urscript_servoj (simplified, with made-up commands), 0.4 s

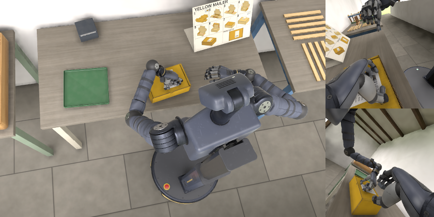R joints -34 55 7 122 140 -42 -97, 343 -191 184, 31 68 -67, 29 60 75, 42, tips 15 18 125, 21 75 125, 4 75 125, -13 76 122, -28 78 109. L joints 36 14 -45 83 76 -89 -39, 414 -10 72, -39 1 -92, 3 100 -1, 27, tips 19 -18 107, 17 -75 107, 6 -43 74, -10 -40 66, -22 -39 60. Torso joints 742. Base. Camera -151 397 1534, 30 -19 -94, -39 -92 6
right: servoj([-0.5923, 0.9516, 0.1150, 2.1339, 2.4434, -0.7405, -1.6849])
right: rq_move(145)
right: set_thumb([0.015, 0.018, 0.125])
right: set_index([0.021, 0.075, 0.125])
right: set_middle([0.004, 0.075, 0.125])
right: set_ring([-0.013, 0.076, 0.122])
right: set_little([-0.028, 0.078, 0.109])
left: servoj([0.6220, 0.2417, -0.7908, 1.4486, 1.3207, -1.5477, -0.6782])
left: rq_move(184)
left: set_thumb([0.019, -0.018, 0.107])
left: set_index([0.017, -0.075, 0.107])
left: set_middle([0.006, -0.043, 0.074])
left: set_ring([-0.010, -0.040, 0.066])
left: set_little([-0.022, -0.039, 0.060])
set_torso([0.742])
set_base([0.000, 0.000, 0.0000])

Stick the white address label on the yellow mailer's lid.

right: servoj([-0.5870, 0.9518, 0.1107, 2.1307, 2.4435, -0.7408, -1.6840])
right: rq_move(144)
right: set_little([-0.028, 0.077, 0.109])
left: servoj([0.7089, 0.1857, -0.7832, 1.2608, 1.3354, -1.5563, -0.7711])
left: rq_move(181)
left: set_thumb([0.013, -0.018, 0.107])
left: set_index([0.015, -0.078, 0.109])
left: set_little([-0.021, -0.039, 0.060])
set_base([0.000, 0.000, -0.0007])
